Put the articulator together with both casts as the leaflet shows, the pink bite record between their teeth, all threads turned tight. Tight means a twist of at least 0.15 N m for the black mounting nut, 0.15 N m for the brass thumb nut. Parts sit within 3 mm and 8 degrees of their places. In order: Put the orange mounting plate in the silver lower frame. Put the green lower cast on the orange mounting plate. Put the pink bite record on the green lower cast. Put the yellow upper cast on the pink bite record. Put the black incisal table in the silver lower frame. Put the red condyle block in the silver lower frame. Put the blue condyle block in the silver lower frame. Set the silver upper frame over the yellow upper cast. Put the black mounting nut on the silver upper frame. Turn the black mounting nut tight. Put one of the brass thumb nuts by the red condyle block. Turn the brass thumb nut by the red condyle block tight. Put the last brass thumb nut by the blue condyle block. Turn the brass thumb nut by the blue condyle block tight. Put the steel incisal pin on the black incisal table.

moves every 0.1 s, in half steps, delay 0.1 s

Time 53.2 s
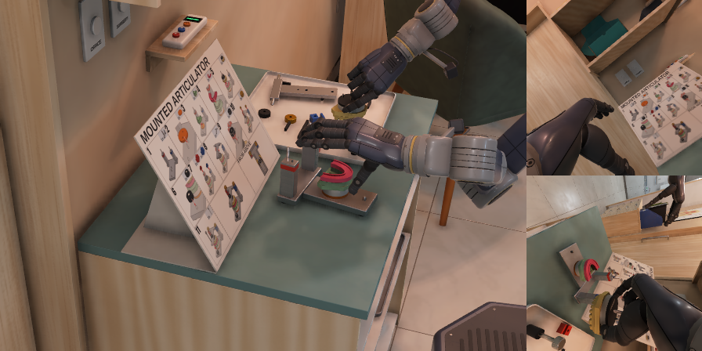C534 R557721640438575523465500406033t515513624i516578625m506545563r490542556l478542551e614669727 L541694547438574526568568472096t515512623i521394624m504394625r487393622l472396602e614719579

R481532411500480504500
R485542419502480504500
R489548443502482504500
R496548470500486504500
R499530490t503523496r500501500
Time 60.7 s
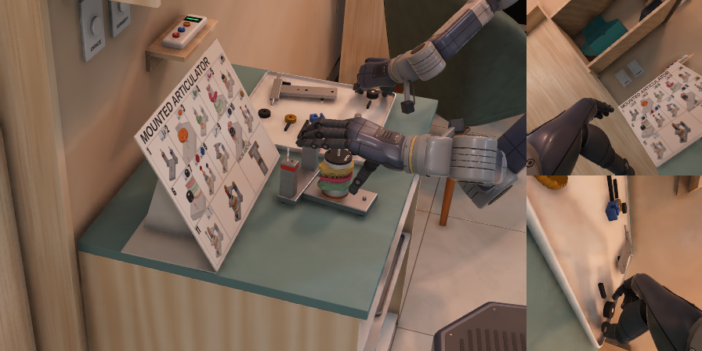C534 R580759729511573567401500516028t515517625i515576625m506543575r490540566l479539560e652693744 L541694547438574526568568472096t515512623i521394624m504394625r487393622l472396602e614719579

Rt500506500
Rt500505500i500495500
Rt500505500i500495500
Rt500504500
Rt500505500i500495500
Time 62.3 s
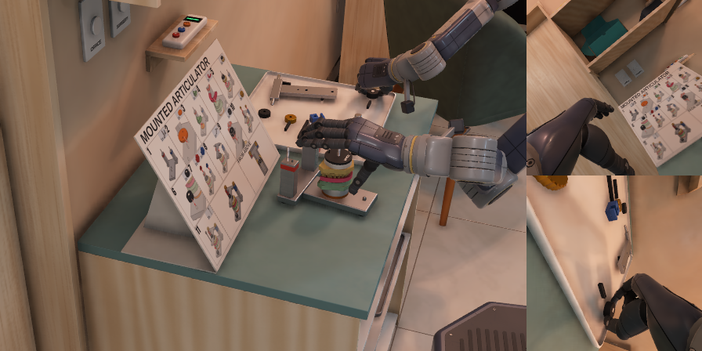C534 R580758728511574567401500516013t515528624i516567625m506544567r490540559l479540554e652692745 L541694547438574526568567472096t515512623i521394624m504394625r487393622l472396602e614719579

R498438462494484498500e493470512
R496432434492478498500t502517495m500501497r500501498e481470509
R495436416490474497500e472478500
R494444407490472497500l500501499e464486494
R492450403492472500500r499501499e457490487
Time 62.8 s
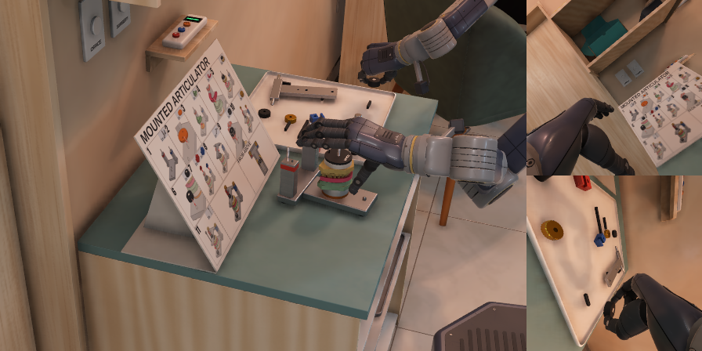C534 R578742713500578562400502497013t515528624i515567625m506545563r490542556l478541552e647686746 L541694547438574526568568472096t515512623i521394624m504394625r487393622l472396602e614719579

R492454401492472500500e451492483
R492458401492470500500
R492462399494470500500
R492466397496472502500e438498462
R492470395496472502500e436496458
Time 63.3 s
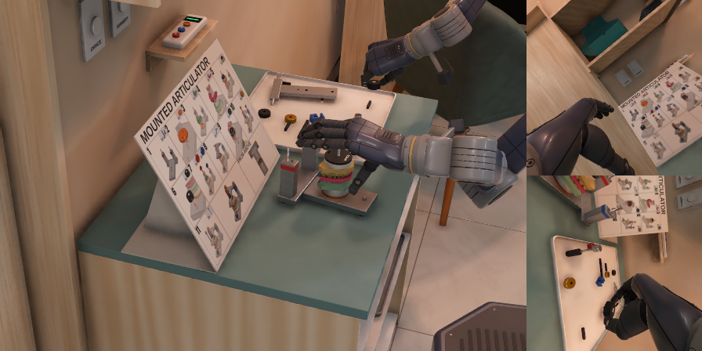C534 R575730685484582555405501470013t515528624i515567625m506545563r490542556l478542551e632685738 L541694547438574526568567472096t515512623i521394624m504394625r487393622l472396602e614719579

R492474397496470502500e441496454
R492478397498470502500e441496448
R492484395500470502500e441496442
R491488393500470504500e446496439
R491494393500470504500e452498437
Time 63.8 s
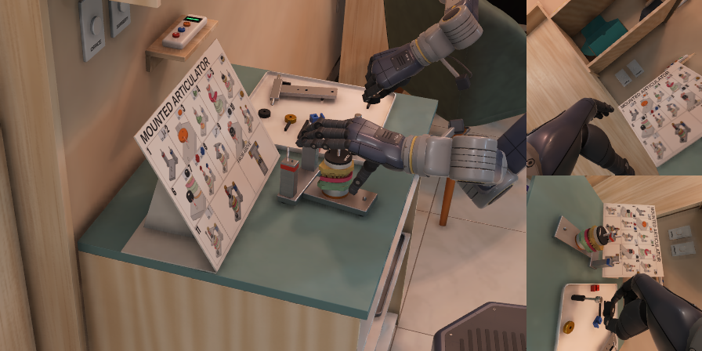C534 R572725656468582547417500445013t515528624i515567625m506545563r490542556l478542551e616683723 L541694547438574526568567472096t515512623i521394624m504394625r487393622l472396602e614719579

R492500393500470506500e456498435
R492512395502470506500e462502434
R492522399504470506500e468502432
R494538405504472506500
R495556414504472506500
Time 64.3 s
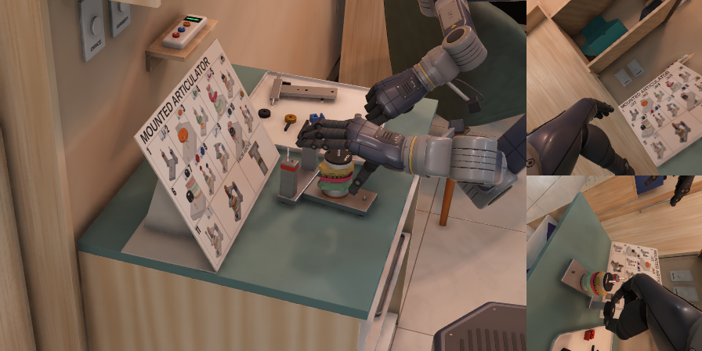C534 R568728627453579538435498424013t515528624i515567625m506545563r490542556l478542551e606684704 L541694547438574526568567472096t515512623i521394624m504394625r487393622l472396602e614719579

R496576430506470508500
R497588450506472508500e502524470
R500582474506476506500
R501568490504482506500
R502540500502490504500
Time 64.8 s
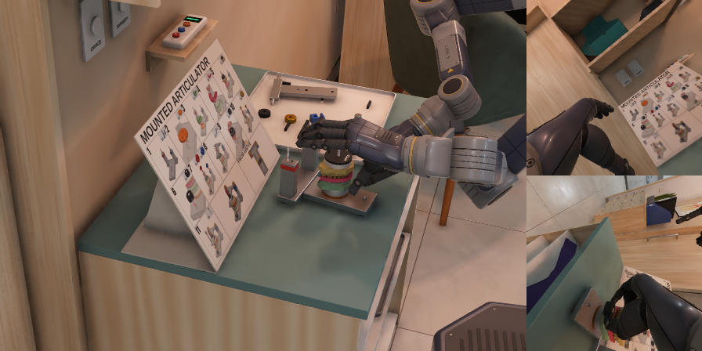C534 R566748612440574530455500411013t515528624i515567625m506545563r490542556l478542551e606691696 L541694547438574526568568472096t515512623i521394624m504394625r487393622l472396602e614719579

hold
hold
hold
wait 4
R502498504
hold
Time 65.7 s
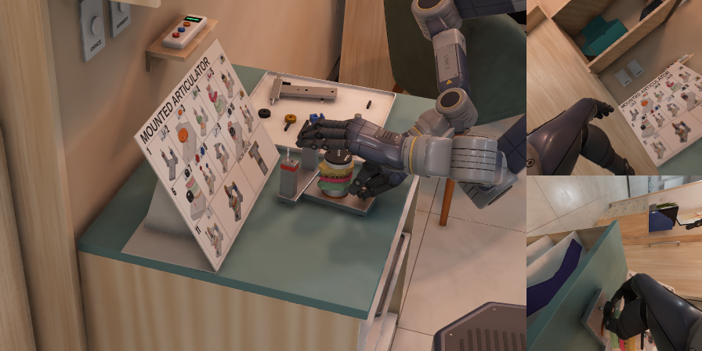C534 R566751612438573529458500409013t515528624i515567625m506545563r490542556l478542551e607692697 L541694547438574526568568472096t515512623i521394624m504394625r487393622l472396602e614719579

R502500502
hold
R504500500500500502500
R508502502498500504500
R508506502498498504500
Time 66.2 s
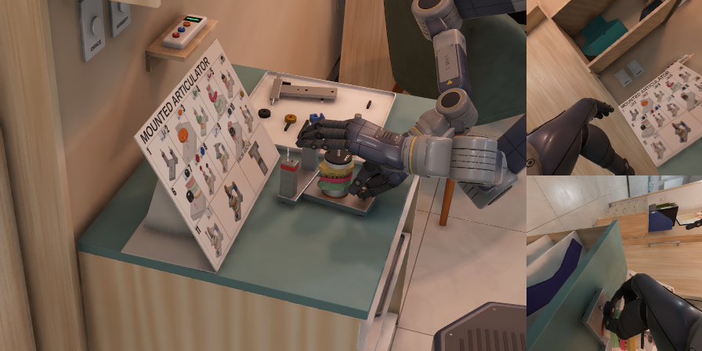C534 R567752612437573528458499409013t515528624i515567625m506545563r490542556l478542551e607692697 L541694547438574526568568472096t515512623i521394624m504394625r487393622l472396602e614719579

R504512502
R502514502
R504516500
R502512500
hold
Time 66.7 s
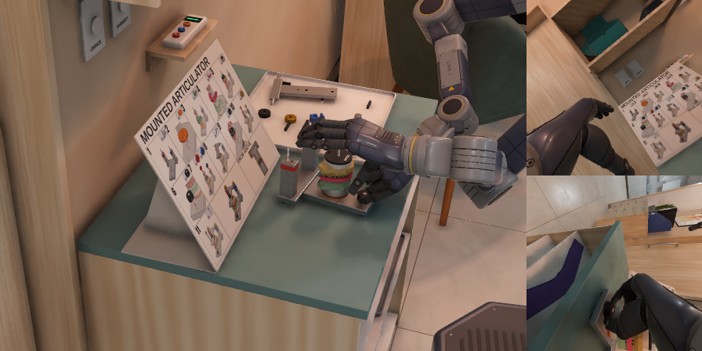C534 R567755612437572527458498409013t515528624i515567625m506545563r490542556l478542551e608695697 L541694547438574526568568472096t515512623i521394624m504394625r487393622l472396602e614719579

R502500502
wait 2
R502500502500502500500t501508498i501492498
Rt501500500i500499500
Rt500498500i500501500
R502496502t500497500i500503500
R502478502t500497500i500504500
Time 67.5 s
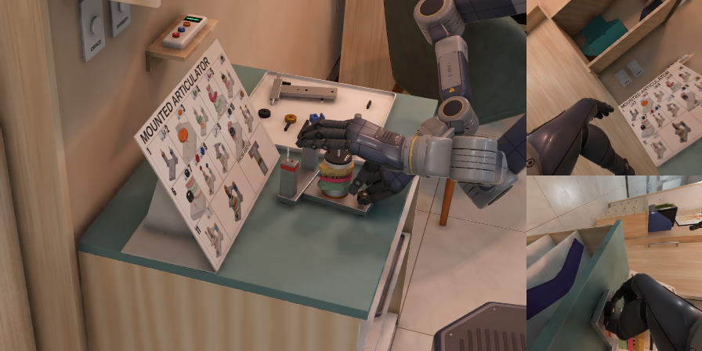C534 R567755612437572528458498409016t515526624i515569625m506545563r490542556l478542551e608695697 L541694547438574526568568472096t515512623i521394624m504394625r487393622l472396602e614719579

R500454502498500500500t500492500i500508500m500499503r500499502l500499501e490476507
R500428502488504499500t500492500m500500506r501497503l500499504e491472519
R500410508474512496500m500500507r500499506l500499503e500480532
R493404522458522491500m500500506r500499504l501499505e515494551
R481408541449530489500m500499505r500500503l501499504e532510566
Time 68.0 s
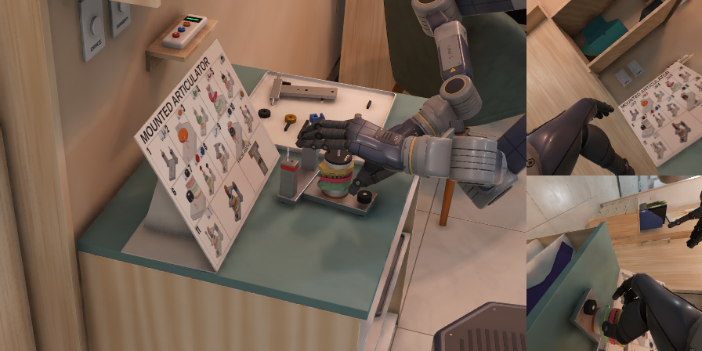C534 R567739613440577522452487413028t514517624i515577625m506544569r490540560l478540554e608690705 L541694547438574526568568472096t515512623i521394624m504394625r487393622l472396602e614719579

R470430564445534487500m500499504r500500502l500500503e551524579
R461456582443536482500r500500502l500500502e565532580
R454486591445538481500r500500502e576538573
R454508595447540479500r500500502
R454524593449540475500r500500502l501500501
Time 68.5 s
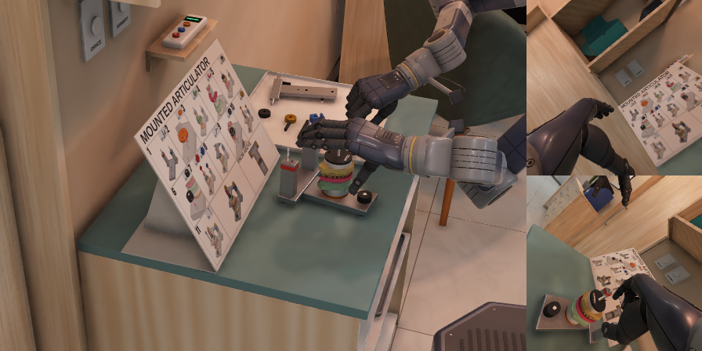C534 R557727632456590495424460449028t514517624i515577625m506543574r490540564l478540559e627699724 L541694547438574526568568472096t515512623i521394624m504394625r487393622l472396602e614719579

R456536590452538473500r500500502
R457546586454538469500l501499501e549524517
R459552582456540465500e533514510
R461560578458540463500e520512503
R466566570460538463500e510508499
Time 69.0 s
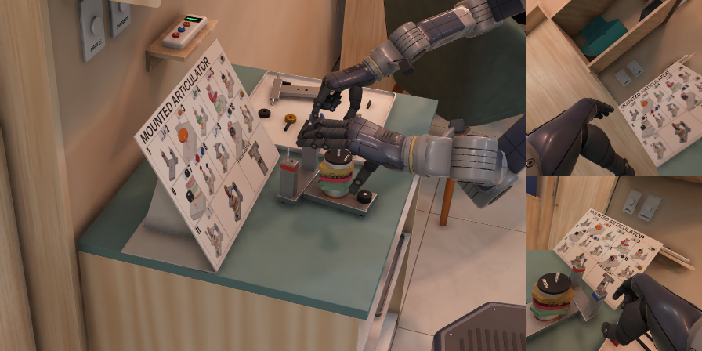C534 R546739654476591466403474498028t514517624i515577625m506543574r490540566l479539560e639706729 L541694547438574526568568472096t515512623i521394624m504394625r487393622l472396602e614719579

R477564553468532468500e500506494
R486552533478524473500
R495530514487512485500
R500508504496504496500
hold
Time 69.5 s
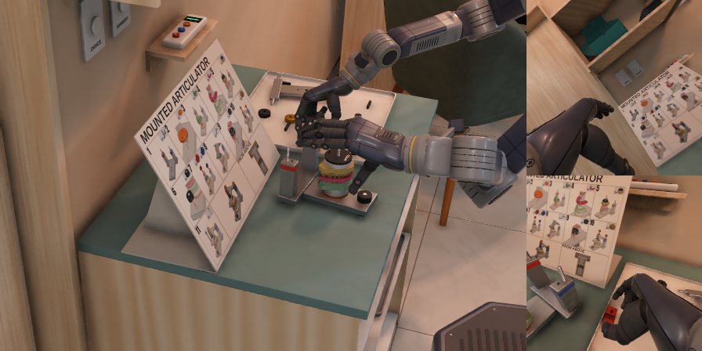C534 R541752664488585449403500523028t514517624i515577625m506543574r490540566l479539560e639707728 L541694547438574526568567472096t515512623i521394624m504394625r487393622l472396602e614719579

hold
hold
hold
R502500498
hold
hold
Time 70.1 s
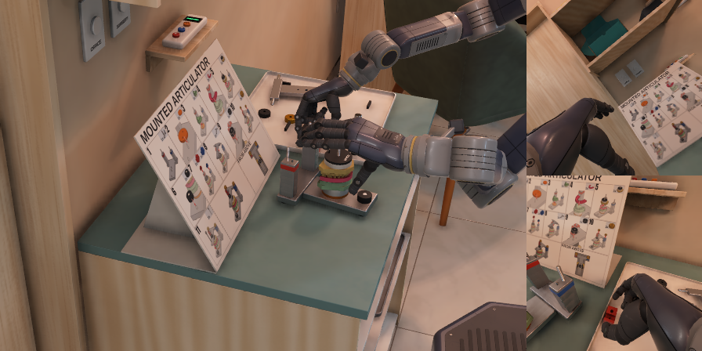C534 R541752664488586450403500523028t514517624i515577625m506543574r490540566l479539560e639707727 L541694547438574526568568472096t515512623i521394624m504394625r487393622l472396602e614719579

hold
R502512500
R502524502
R502528502
R502524500
R502514498
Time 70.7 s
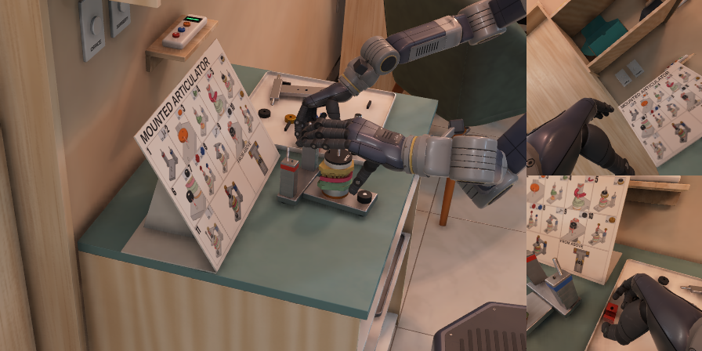C534 R541757664488586450403500523028t514517624i515577625m506543574r490540566l479539560e640709726 L541694547438574526568568472096t515512623i521394624m504394625r487393622l472396602e614719579

R502504500
hold
hold
Rt501505500i500495500
hold
Ri500495500
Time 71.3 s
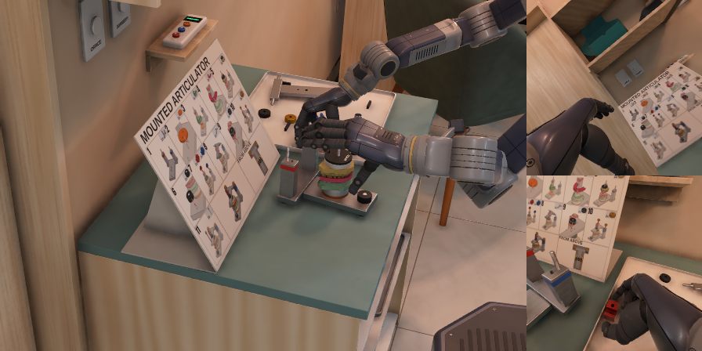C534 R541758664488586450403500523024t515520624i515574625m506543574r490540566l479539560e640709726 L541694547438574526568568472096t515512623i521394624m504394625r487393622l472396602e614719579

Rt500504500i500495500
hold
Rt500503500i500495500
Rt500504500i500495500
Ri500495500
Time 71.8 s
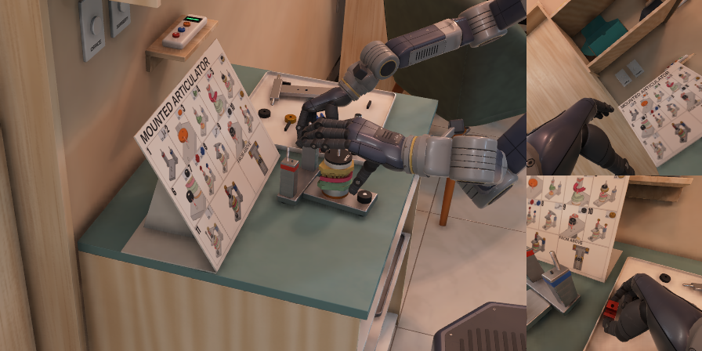C534 R541758664488586450403500523017t515524624i515568626m506543574r490540566l479539560e640709726 L541694547438574526568568472096t515512623i521394624m504394625r487393622l472396602e614719579

Rt500502499i500497499
Rt500510498i501489497m500500498r500501498l500501498
Rt501518495i502482494m500500497r500500497l500500497
Rt502521494i503480493m500500497l501500497
Rt502522494i503480494m500500497r500500497l501500497
Rm500500497r500500497
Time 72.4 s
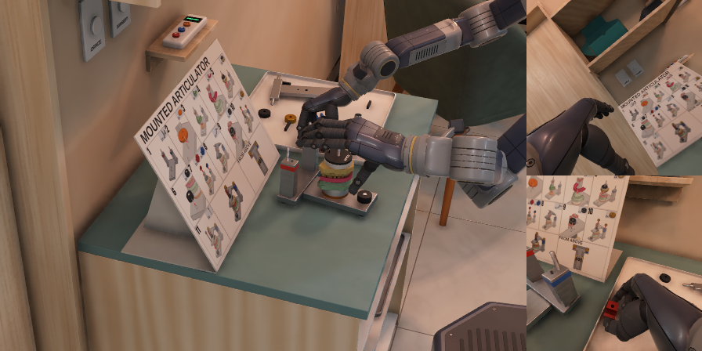C534 R541758664488586450403500523014t515525624i515566625m506543571r490540563l479539557e640709726 L541694547438574526568568472096t515512623i521394624m504394625r487393622l472396602e614719579

Rm500500497l500500498
Ri504480493m500500497r500500497l500500498
hold
R502486500m500500497r500501497l500501498
R502466500
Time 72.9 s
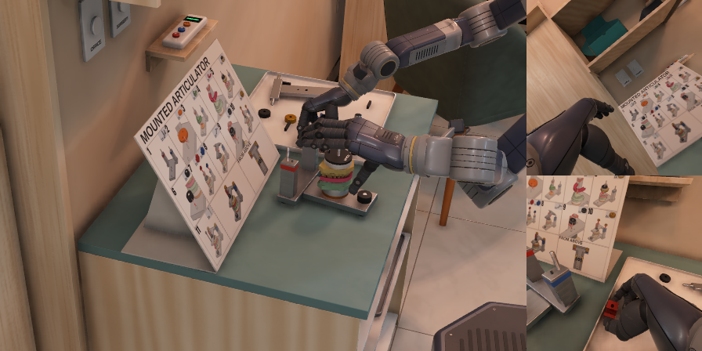C534 R541758664488586450403500523014t515526624i517566625m507543567r490540559l479539554e640709726 L541694547438574526568568472096t515512623i521394624m504394625r487393622l472396602e614719579

R500440496500502500500e487480511
R499416488500506500500m500501498r500501498l500501498e477474511
R496402474500508500500e464472504
R490402461500508500500e452468493
R485408449500506500500t503521494m500501499r499502499l500501499e441466482
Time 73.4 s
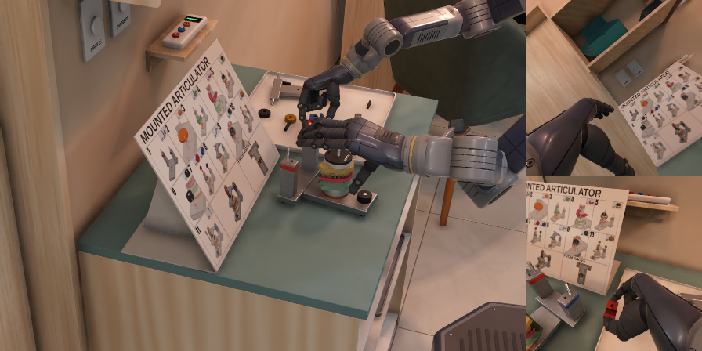C534 R540738660485586451404500528014t515526624i517566625m507544563r490541556l478541551e633703727 L541694547438574526568568472096t515512623i521394624m504394625r487393622l472396602e614719579

R484418437500506500500e434464470
R481430425500508500500e428462458
R477438418500508500500e427462443
R475452410500508500500e432466434
R476466404500508500500e437468422
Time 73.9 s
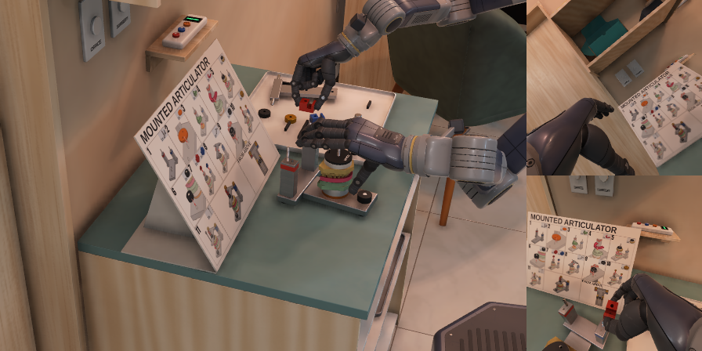C534 R534718641483586452406500534015t515526624i517566625m507545563r490543556l478542551e615693715 L541694547438574526568568472096t515512623i521394624m504394625r487393622l472396602e614719579

R474488404500508502500e447476417
R474512406500508502500e459486413
R481534425500508500500e476498426
R489546455500506500500e493510451
R497542482500504502500t504521494e501514476
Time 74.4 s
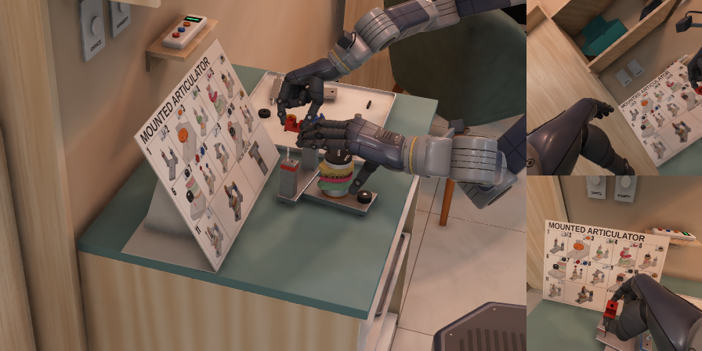C534 R527721617480586453409501541015t515526624i517566625m507545563r490543556l478542550e605690695 L541694547438574526568568472096t515512623i521394624m504394625r487393622l472396602e614719579

hold
R502504502
hold
hold
R504500502502500498500
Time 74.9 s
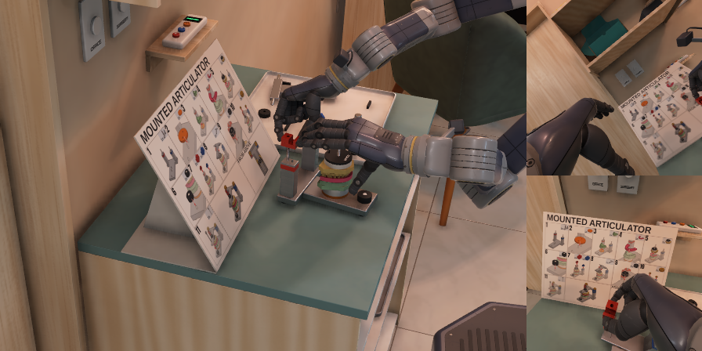C534 R526725616478586454409500542015t517525624i517566625m507545563r490543556l478542550e606691694 L541694547438574526568568472096t515512623i521394624m504394625r487393622l472396602e614719579

R504504504502500496500
R502508504502500498500
R502514502
R504518500
R504520502
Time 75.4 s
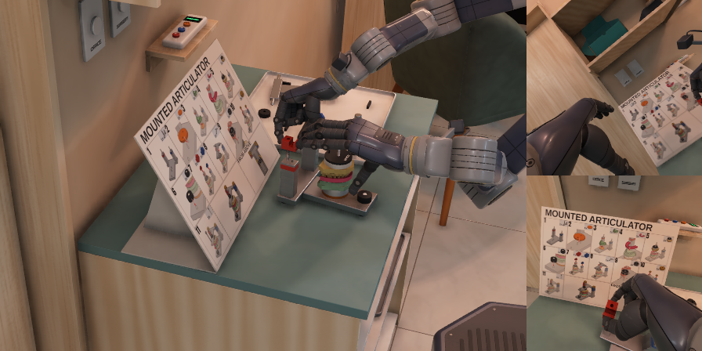C534 R527728616480587455409500542015t517525624i517565625m507545563r490543556l478542550e606692694 L541694547438574526568568472096t515512623i521394624m504394625r487393622l472396602e614719579

R502524502
R502526502
R502522500
R502516502
R502508502
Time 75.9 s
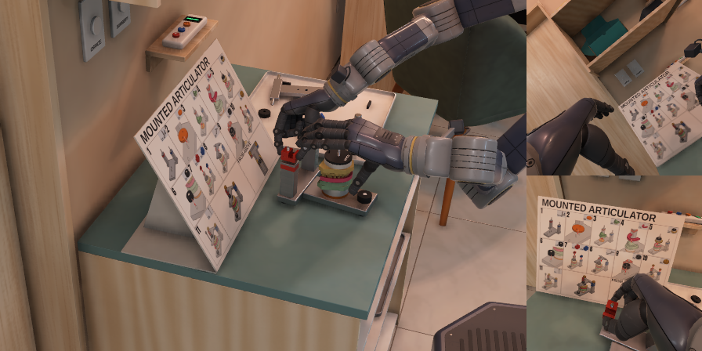C534 R527734616480587455409501542015t517525624i517565625m507545563r490543556l478542550e607695693 L541694547438574526568568472096t515512623i521394624m504394625r487393622l472396602e614719579

hold
hold
R502500500500502500500t501511497i500490497
Rt499500500i500499500
Rt500498500i500501500
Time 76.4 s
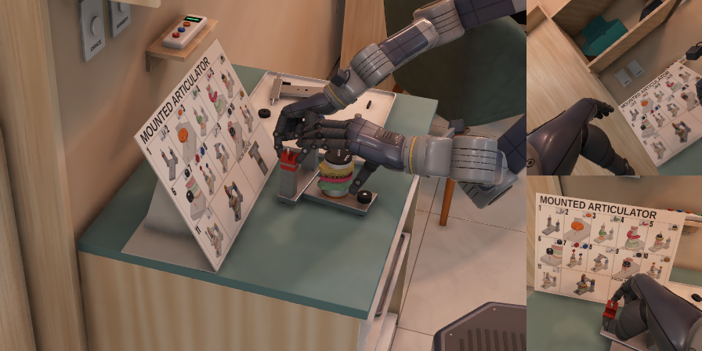C534 R527735616479587455410500543016t517525624i516566625m507545563r490543556l478542550e607695693 L541694547438574526568568472096t515512623i521394624m504394625r487393622l472396602e614719579

R502496502t500497500i501502500
R502480502t501497500i501504500
R502464502t500493500i500509500m500499503r500499502l500499501e490480505
R502458502t499488500i499514500m500499507r501497503l501498505
R504462502m500498507r500499505l500499504
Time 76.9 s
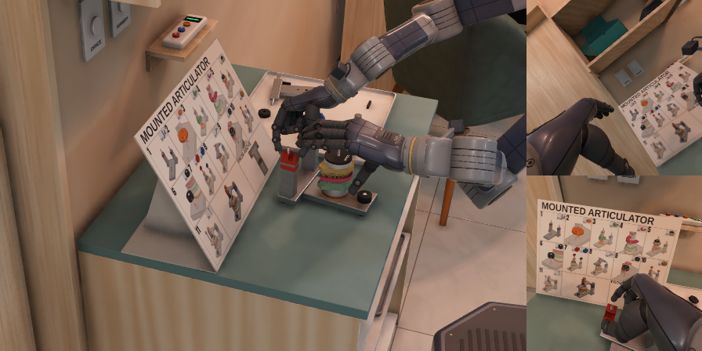C534 R527729617479587455410500543028t516517624i517576626m507544566r490542557l478541552e606692694 L541694547438574526568568472096t515512623i521394624m504394625r487393622l472396602e614719579

R504476500i499507500m500499507r500499503l501498506
Rt499498500i499503500m500500505r499501505
Rr500499505l501499504
Rr500499505
R502498502
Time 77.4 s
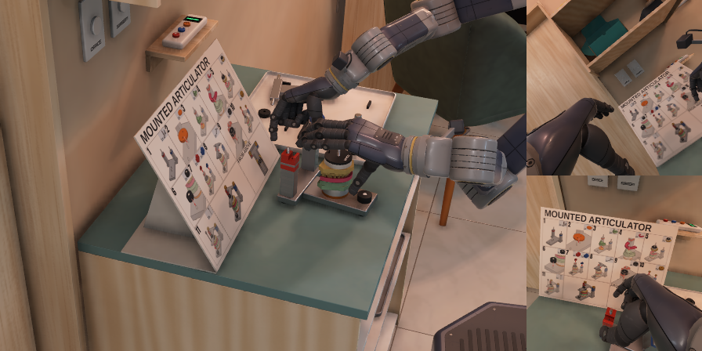C534 R527726616479587455410500543038t515510624i515583625m507544573r490540565l479539559e605691694 L541694547438574526568568472096t515512623i521394624m504394625r487393622l472396602e614719579

Rm500500501
hold
R502498504
hold
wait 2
R504498500500498500500e502506496
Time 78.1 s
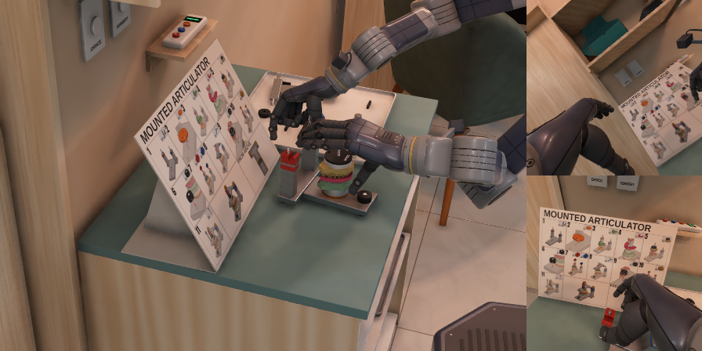C534 R527726617479587455410500543038t515510624i515583625m507544574r490540566l479539559e605691694 L541694547438574526568568472096t515512623i521394624m504394625r487393622l472396602e614719579

Re509520491
Re513532483
Re515534479
hold
hold
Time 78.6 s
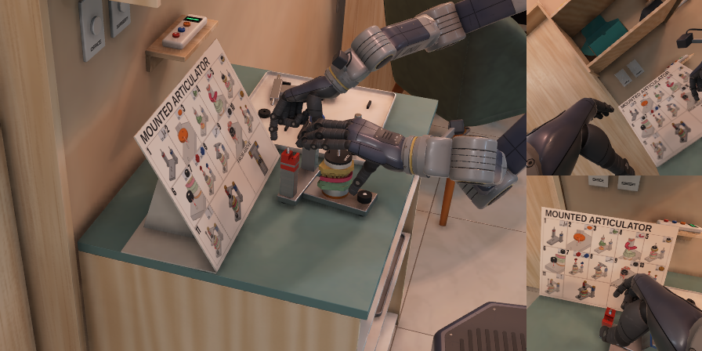C534 R527726617480587455409501542038t515510624i515583625m507544574r490540566l479539559e608697691 L541694547438574526568568472096t515512623i521394624m504394625r487393622l472396602e614719579

hold
R505480520505486510500t500507500i500493500
R510464541513470521500t500502500i500498500
R516464565518456529500t501509499i501491499m500500498r500500498l500500499
R523476584522448531500t500504500i500495500m499500500r500501500l500500501
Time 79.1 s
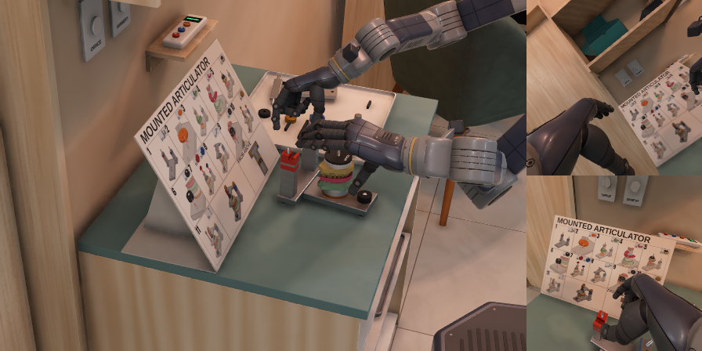C534 R528721625477588459404485523031t515515624i515579625m507544574r490540566l479539559e612699702 L541694547438574526568568472096t515512623i521394624m504394625r487393622l472396602e614719579

R524486594524446534500
R524492594524444534500t499503500i499498500m500500501r500500501l500500501e562488608
R522498592526444532500t500503500i500496500e554460607
R523502588526446530500t500501500i500498500e544432601
R519506575523454523500t501504499i501495499
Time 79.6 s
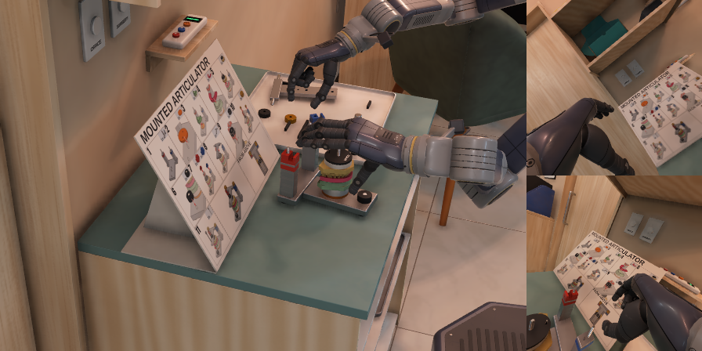C534 R534719649469589466415458467023t515520624i515572625m506543574r490540566l478539560e628693730 L541694547438574526568568472096t515512623i521394624m504394625r487393622l472396602e614719579

R514508561517466517500t500501500i500501500
R511510553515472515500
R511510553517470515500e527504518
R513512555519466515500e536558496
R517514557521462517500e537578482
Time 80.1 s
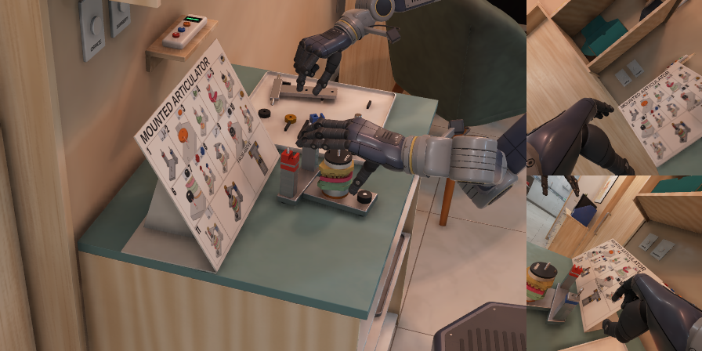C534 R537722665465589471437455437022t515521624i515573625m506544574r490540566l478539560e636688739 L541694547438574526568567472096t515512623i521394624m504394625r487393622l472396602e614719579

R518520563525458520500
R520532571529452522500
R519542577533446524500
R519552575535442524500
R518562567537442522500e476488495
